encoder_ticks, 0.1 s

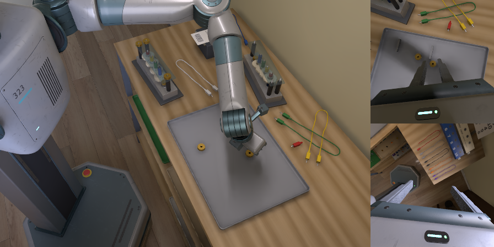R joints 22 131 -9 118 131 -87 15, 332 -502 1227, 0 0 -100, 0 -100 0, 128. L joints 93 20 -116 91 -107 82 135, 676 177 842, 22 37 -91, 86 -51 0, 37. Torso joints 698. Base. Camera 644 -458 1789, -17 57 -80, 97 26 -2
2298,3537,1950,3386,3544,1055,2222,128,3106,2278,726,3089,829,2978,3585,37,698,0,0,2048

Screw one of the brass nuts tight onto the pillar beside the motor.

2298,3537,1950,3386,3544,1055,2222,128,3102,2278,724,3087,826,2975,3585,37,698,0,0,2048
